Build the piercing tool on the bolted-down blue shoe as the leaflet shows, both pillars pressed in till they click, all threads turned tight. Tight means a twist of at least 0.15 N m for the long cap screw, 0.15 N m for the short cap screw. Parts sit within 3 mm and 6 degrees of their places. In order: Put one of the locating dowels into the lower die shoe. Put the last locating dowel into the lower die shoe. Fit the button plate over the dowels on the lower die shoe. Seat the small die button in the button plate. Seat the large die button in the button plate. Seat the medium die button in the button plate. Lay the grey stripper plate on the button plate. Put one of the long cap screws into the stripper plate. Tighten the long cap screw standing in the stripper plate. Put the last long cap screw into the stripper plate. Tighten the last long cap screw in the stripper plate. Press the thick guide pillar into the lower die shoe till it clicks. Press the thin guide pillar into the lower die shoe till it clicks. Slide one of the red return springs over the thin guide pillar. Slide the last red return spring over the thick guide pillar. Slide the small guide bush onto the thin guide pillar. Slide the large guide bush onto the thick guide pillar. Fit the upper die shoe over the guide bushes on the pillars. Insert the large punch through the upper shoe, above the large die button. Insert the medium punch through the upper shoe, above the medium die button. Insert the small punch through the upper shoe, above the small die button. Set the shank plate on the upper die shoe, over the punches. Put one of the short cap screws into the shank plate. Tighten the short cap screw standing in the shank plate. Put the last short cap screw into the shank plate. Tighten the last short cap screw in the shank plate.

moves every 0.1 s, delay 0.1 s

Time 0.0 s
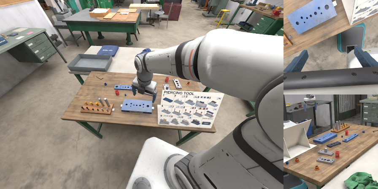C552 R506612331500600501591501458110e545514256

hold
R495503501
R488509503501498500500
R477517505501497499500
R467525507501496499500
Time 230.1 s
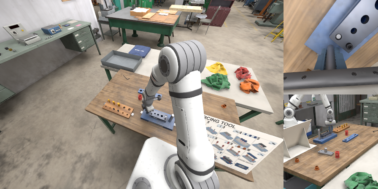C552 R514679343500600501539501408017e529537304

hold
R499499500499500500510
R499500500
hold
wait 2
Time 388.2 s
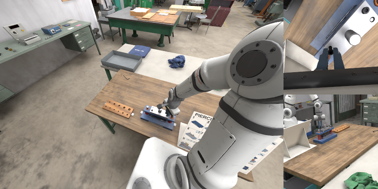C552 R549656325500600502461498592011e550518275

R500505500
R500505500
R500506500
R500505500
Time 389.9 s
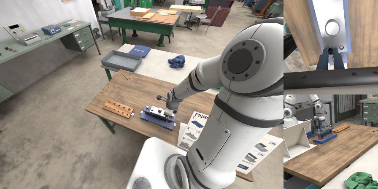C552 R549658325502600500565498576011e550520279

R500499502501560499500
R500499502500560499500
R500499502500559499500
R500499502501559499500
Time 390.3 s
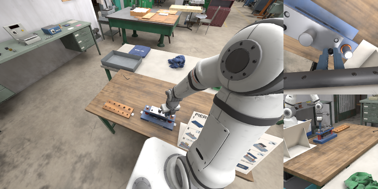C552 R549659325502600498600498499011e550520279

R501499502501559499500
R501499502501559499500
R501499502501559499500
R501499501501560499500
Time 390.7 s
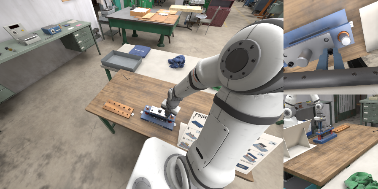C552 R549659325500600498564498423011e550520280

R501499501500560499500
R501499501500559499500
R501499500500559499500
R501499500500559499500
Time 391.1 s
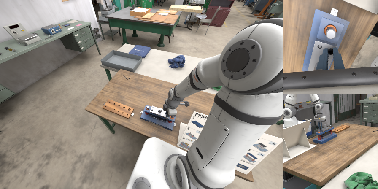C552 R549659325498600498481498402011e551520279

R501499500500559499500
R501499500500560499500
R501499500500556499500
R501498499500535500500
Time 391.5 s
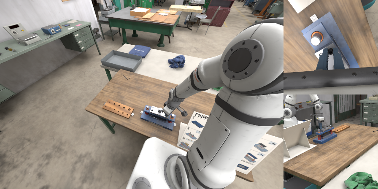C552 R549659325498600500413498451011e551520279

R500497499500513500500
hold
hold
R500500499
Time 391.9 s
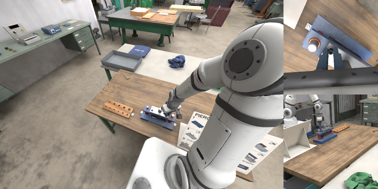C552 R549659325498600501404498471011e551519278

hold
hold
hold
R500500499500500500510
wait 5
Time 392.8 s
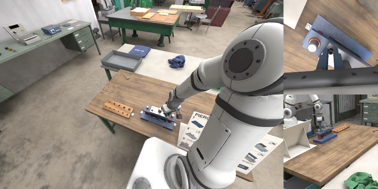C552 R549659325498600501404498471011e551520278

hold
hold
R500499501500499500500
R500499501500480499500
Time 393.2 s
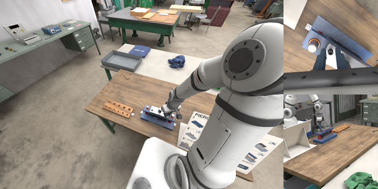C552 R549659325498600501404498470021e551520279

R500499501500457498500
R500499500500444498500
R500499500500441500500
R500500500500441501500
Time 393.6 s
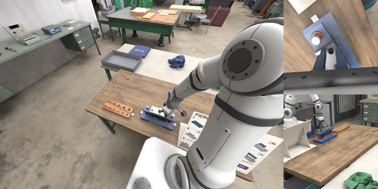C552 R549658325500600500440500420021e550520278

R500500500500441501500
R500500500500441500500
R500500499500441500500
R500500499500441501500
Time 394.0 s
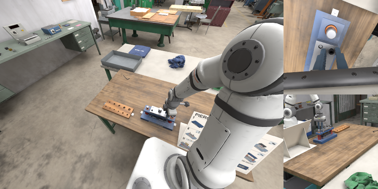C552 R549658326500600500523500403021e550520279

R500500500500441501500
R500499500500441500500
R500499500500441500500
R500500500500441500500
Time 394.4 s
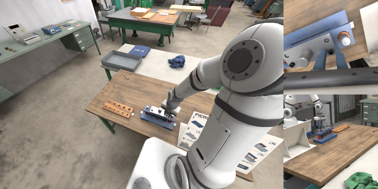C552 R549658325500600500589500455021e550519278

R500500500500441501500
R500500500500441501500
R500500500500441500500
R500500500500441500500
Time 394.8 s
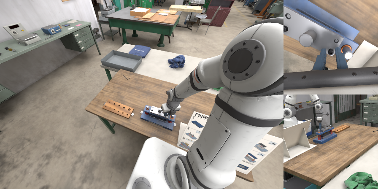C552 R549658325500600500592500540021e550520279

R500500500500441500500
R500500500500441500500
R500500500500440501500
R500500500500440501500
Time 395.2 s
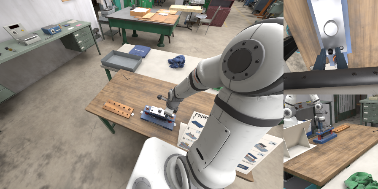C552 R549658325500600500528500596021e550520279

R500500500500441500500
R500499500500441500500
R500499500500441500500
R500500500500441501500
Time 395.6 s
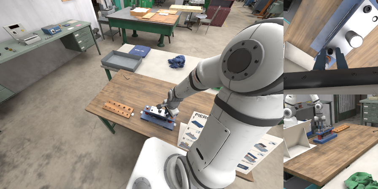C552 R549658326500600500444500583021e550520279

R500500499500443501479
R500500500500461500500
R500500500500483500500
hold
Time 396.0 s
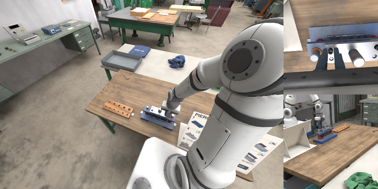C552 R549658325500600500405500530012e550520279

R500500500500502500500
R500500500500520500500
R500500500500544500500
R500500500500557499500
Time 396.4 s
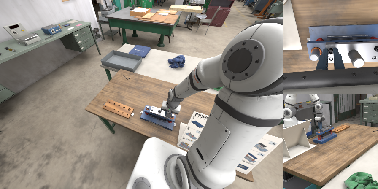C552 R549658325500600500412500548012e550520279

R500500500500559499500
R499500501500560499500
R499500501500560500500
R499500501500560500500
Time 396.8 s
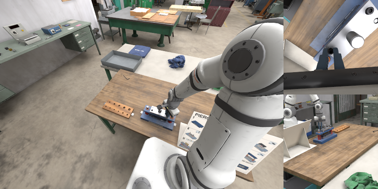C552 R549658325500600500481500598012e550520279

R499500501500560499500
R499500501500560499500
R499500501500560500500
R499500501501560500500
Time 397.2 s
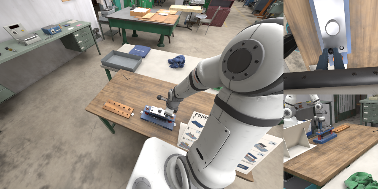C552 R549658325500600500564500577012e550520279

R499500501501560499500
R500500501500560500500
R500500501500560500500
R500500501500560499500
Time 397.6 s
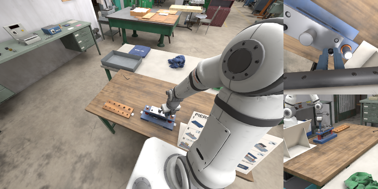C552 R549658325500600500600500499012e551520279

R500500501500560499500
R500500501501560499500
R500500501501560499500
R500500501500559499500
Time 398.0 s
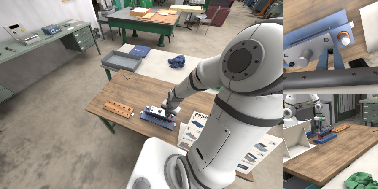C552 R549658325500600500562500422012e550520279

R500500501500560500500
R500500501500560500500
R500500501500560499500
R500500501500560499500
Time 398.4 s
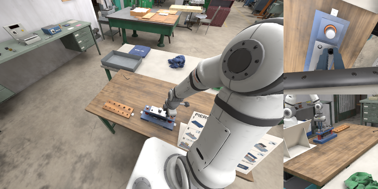C552 R549658325500600500479500402012e550520279

R500500501500560499500
R501500501501560499500
R501501500501558499500
R500501500500540500500
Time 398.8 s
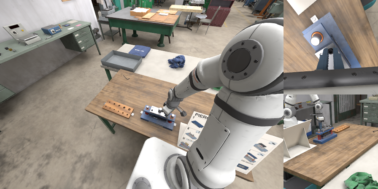C552 R549658325500600500411500454010e550520279

R500500500500517500500
hold
hold
R500500500500500500511
